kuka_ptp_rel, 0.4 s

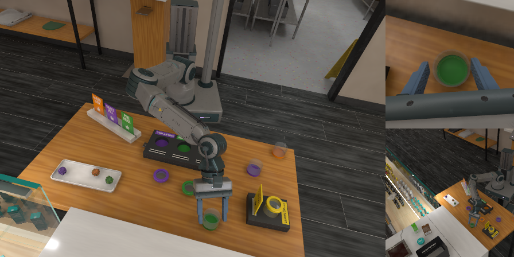R joints 32 70 80 81 -96 58 -130, 784 82 32, 59 6 -80, 9 -100 -1, 65. Torso joints 403. Camera 1151 -70 748, -72 11 -68, 5 99 10

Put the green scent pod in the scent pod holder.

PTP_REL {A1 0.20, A2 -0.76, A3 0.39, A4 0.13, A5 0.77, A6 0.40, A7 -0.25}
GRIP(48.0)
